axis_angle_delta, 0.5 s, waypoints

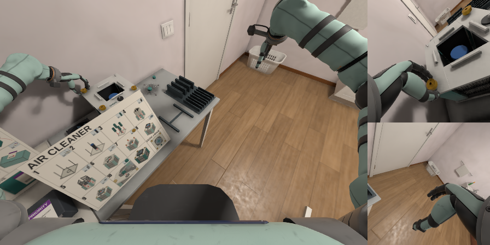R 620 -321 325, -3 0 -100, 84 -54 -3, 69, tips 12 -2 104, 18 80 105, 3 80 105. L 594 500 188, -1 1 -100, -94 35 1, 34, tips 12 -16 104, 18 -62 106, 3 -63 105. Base. Head 0 52. Camera 104 1 619, 57 0 -82, 0 -100 0

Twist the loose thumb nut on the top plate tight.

right position: -0.1 0.0 0.0; rotation: -0.35 0.89 -0.28 0.2; gripper: 6.9; thumb: 0.0 0.0 0.0; index: 0.0 0.1 0.0; middle: 0.0 0.1 0.0
left position: -0.1 -0.1 0.0; rotation: -0.01 0.00 1.00 53.2; gripper: 3.4; thumb: 0.0 0.1 0.0; middle: 0.0 0.0 0.0
base: 0.0 0.0 0.0
head: 0.0 -0.1
